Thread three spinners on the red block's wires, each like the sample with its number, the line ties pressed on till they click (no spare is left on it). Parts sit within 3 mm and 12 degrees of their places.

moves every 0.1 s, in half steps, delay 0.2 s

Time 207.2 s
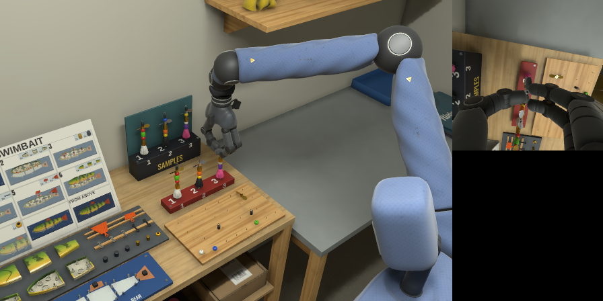C536 R505729559500600501571500429002t500486658i515511660m485510660e612623526

R499514497
R501512498t500502499i500498499
R501506498t500501500i500499500m500499500
Rt500499500i500501500m500501500
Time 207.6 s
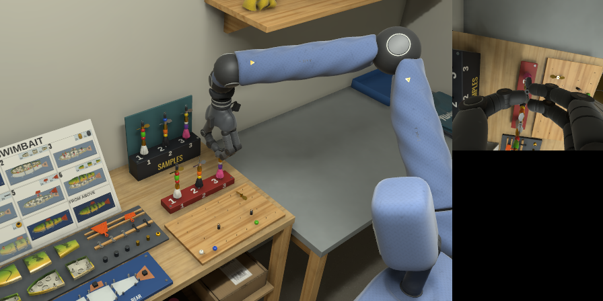C536 R505731559500600501571500429002t500487658i515511660m485510660e612624527

Rt500497500i500502500m500502500
Rt500496500i500504500m500504500
Rt500495500i500505500m500505500
R500498496t500494500i500507500m500508500
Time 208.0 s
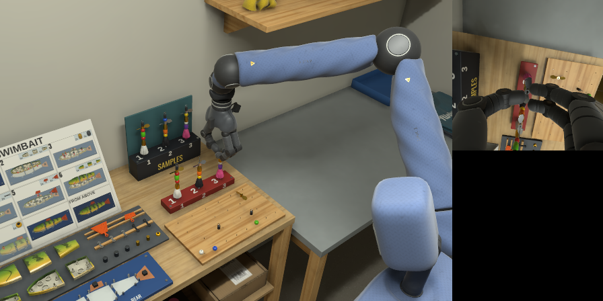C536 R505732559500600501571501429005t500485658i515512660m485512660e612625528

Rt500496500
Ri500504500
hold
hold
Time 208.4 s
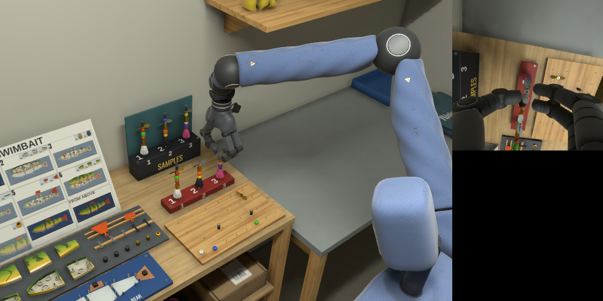C536 R505732559500600501571501429018t500479658i515519660m485519660e612625528

hold
R499486497
R500476496
R498468486
R498470472t500502500
R498490450t500501500i500498500m500499500
